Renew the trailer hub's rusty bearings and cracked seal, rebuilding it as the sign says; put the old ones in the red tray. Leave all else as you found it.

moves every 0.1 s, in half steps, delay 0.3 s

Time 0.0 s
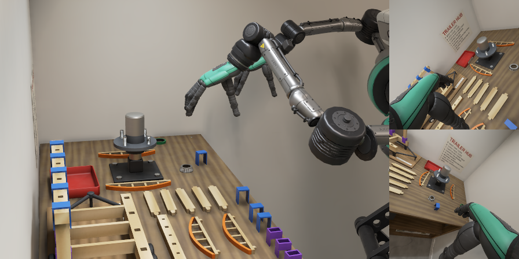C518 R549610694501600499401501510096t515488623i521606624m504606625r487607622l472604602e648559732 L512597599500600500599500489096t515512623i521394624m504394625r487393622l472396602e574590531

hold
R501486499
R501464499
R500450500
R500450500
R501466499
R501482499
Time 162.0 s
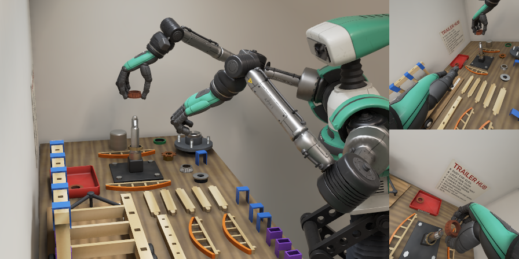C518 R455606663498600500400498496037t515522624i521575625m504573625r488568622l472570609e544591710 L505604576508597525595500469000t564404580i523420605m505416611r487422606l469431591e577609514

B504506516
B508513534
B513521552
B516527564
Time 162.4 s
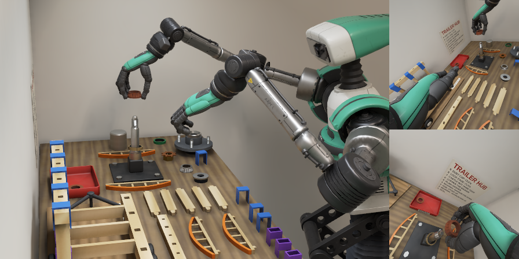C518 R455606662498600500400498496037t515522624i521575625m504573625r488568622l472570609e544591710 L506604576508597525595500470000t564404580i523420605m505416611r487422606l469431591e577609514

B517529571
B516529572
B515527567
B513522556
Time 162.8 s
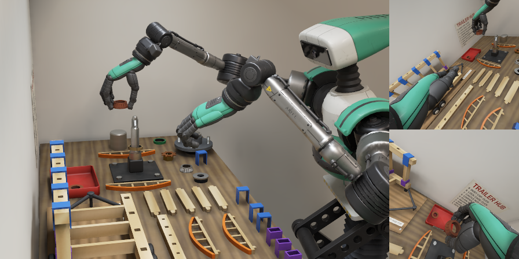C518 R447606628498600500402498481037t515522624i521575625m504573625r488568622l472570609e531591692 L510604550504597525599500484000t564404580i523420605m505416611r487422606l469431591e588609502

B510516541
B505509523
hold
hold
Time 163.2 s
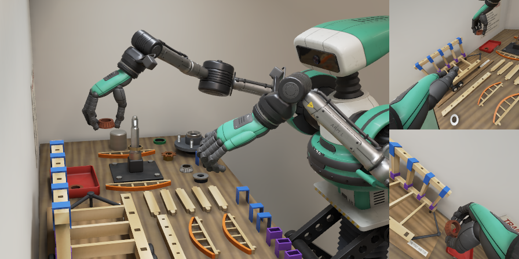C518 R446606586498600500407498464037t515522624i521575625m504573625r488568622l472570609e515591663 L521604520499596526600500502000t564404580i523420605m505416611r487422606l469431591e607609486

hold
hold
hold
hold
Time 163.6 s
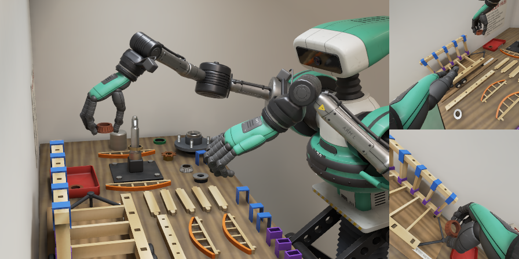C518 R446606581498600500407498462037t515522624i521574625m504573625r488568622l472570609e513591656 L523604517499597526600500504000t564404580i523420605m505416611r487422606l469431591e612609484

hold
hold
R489514520500510500500
R475534537500520500500
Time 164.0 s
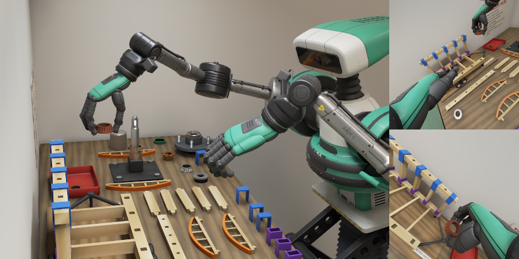C518 R446606580498600500407498462037t515522624i521574625m504573625r488568622l472570609e513591656 L523604517499597526600500504000t564404580i523420605m505416611r487422606l469431591e612609484

R460554559500526500500
R455560570499526499500t500515497
R452564576499524499500
R452564576500524500500
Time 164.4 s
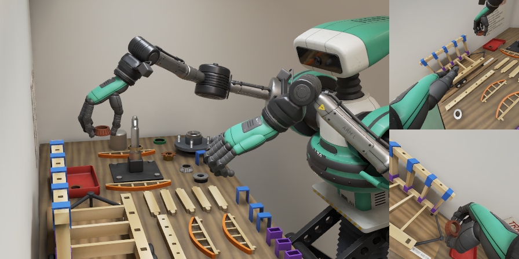C518 R443611585498600500405498470037t515522624i521574625m504573625r488568622l472570609e513592658 L523604517499597526600500504000t564404580i523420605m505416611r487422606l469431591e612609484

R452564573501526499500
R452566573501526499500e501522525
R451566575500526500500e501522523
R452564576500524500500e500522520
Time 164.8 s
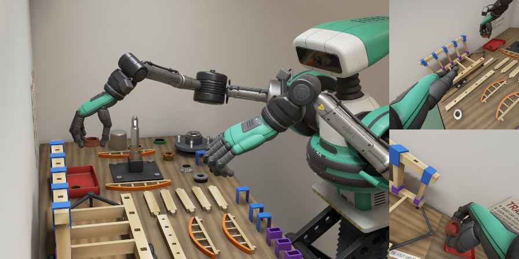C518 R433624600499600500401499487037t515522624i521574625m504573626r488568622l472570609e512599666 L523604517499597526600500504000t564404580i523420605m505416611r487422606l469431591e612609484

R452564576500524500500e499524510
R452564573500526500500e502524504
R454564572500526500500e500522497
R455562570500526500500e498516490
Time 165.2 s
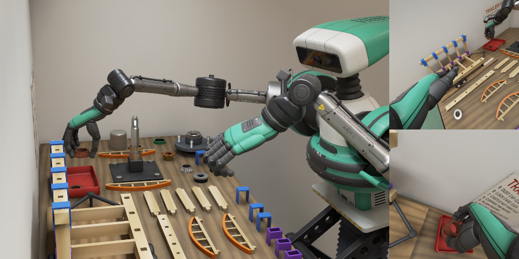C518 R424637615500600500400500504037t514522624i521574625m504573626r488568622l472570609e512604670 L523604517499597526600500504000t564404580i523420605m505416611r487422606l469431591e612609484

R463552559500524500500
R473536543500524500500
R486516523
R496504507501506501500
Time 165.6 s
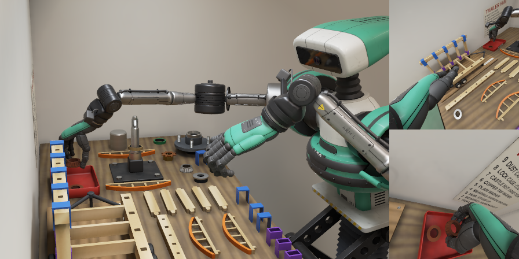C518 R415649628500600500402500520037t514522624i521574625m504573626r488568622l472570609e512608670 L523604517499597526600500504000t564404580i523420605m505416611r487422606l469431591e612609484

hold
hold
hold
Rt502515497m500495499
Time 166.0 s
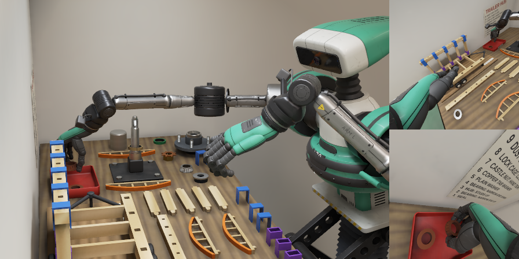C518 R412654634500600500405500530037t514522624i521574625m504573626r488568622l472570609e511609667 L523604517499597526600500504000t564404580i523420605m505416611r487422606l469431591e612609484

hold
R500512500
R499532499
R500550497
R500554497
